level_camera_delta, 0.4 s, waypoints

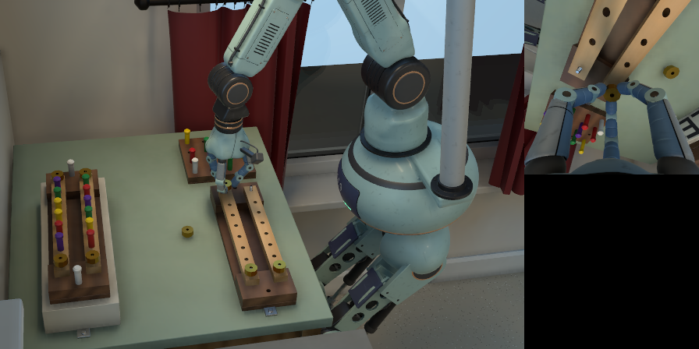R -22 1077 1444, -1 100 1, -96 0 -27, 19, tips 0 -17 145, 16 8 146, -15 8 145. Base. Camera 1155, 3 59 81, 100 -5 0

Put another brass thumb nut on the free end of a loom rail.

R500507500499515500485t500515492i478487486m519490488 B500500500
